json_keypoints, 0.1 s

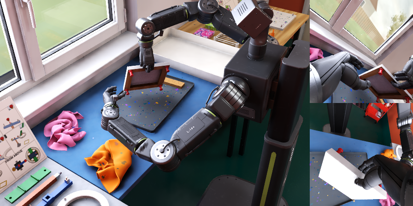R 534 22 227, 34 -29 -90, -63 64 -44, 12, tips 13 26 104, 21 50 106, 4 51 105, -9 36 47, -18 35 43. L 564 214 203, -8 -99 -9, -100 8 0, 43, tips 12 -12 105, 18 -66 106, 3 -67 106, -11 -68 102, -23 -69 92. Base. Camera -282 1323 1193, 41 -68 -61, -86 -51 -1
{"right": {"points": [492.8, 56.5, 334.7, 543.8, 11.9, 234.3, 523.4, 32.6, 220.0], "thumb": [12.7, 25.5, 104.3], "index": [20.7, 50.3, 105.6], "middle": [4.1, 50.7, 105.0], "ring": [-8.6, 35.8, 46.7], "little": [-18.2, 34.8, 42.7]}, "left": {"points": [573.4, 333.5, 213.7, 532.4, 216.9, 203.5, 594.8, 211.8, 203.3], "thumb": [12.5, -11.5, 104.6], "index": [17.6, -66.2, 105.9], "middle": [3.4, -67.2, 105.7], "ring": [-10.9, -67.6, 102.3], "little": [-22.9, -69.0, 91.6]}, "base": [0.0, 0.0, 0.000]}

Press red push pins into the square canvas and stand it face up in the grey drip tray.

{"right": {"points": [477.7, 59.5, 319.4, 540.6, 18.9, 225.1, 526.9, 29.0, 213.8], "thumb": [14.8, 49.6, 94.2], "index": [17.3, 37.8, 100.8], "middle": [4.1, 39.1, 99.4], "ring": [-8.9, 35.2, 47.3], "little": [-17.6, 34.0, 43.3]}, "left": {"points": [573.4, 333.4, 213.6, 532.3, 216.9, 203.3, 594.8, 211.7, 203.1], "thumb": [12.6, -11.6, 104.7], "middle": [3.5, -68.1, 105.6], "ring": [-10.9, -67.5, 102.3], "little": [-23.3, -68.3, 92.0]}, "base": [-0.1, 0.0, 0.000]}
